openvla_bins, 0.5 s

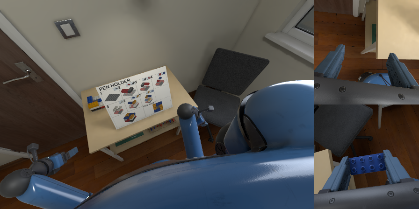R 266 87 703, 61 25 75, 31 80 -52, 62. L -454 244 590, -11 0 99, 95 -28 10, 80. Base. Camera 748, 0 -54 -84

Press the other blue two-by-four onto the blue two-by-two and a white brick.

128 128 128 128 128 128 143 128 128 128 128 128 128 218 88 213 131
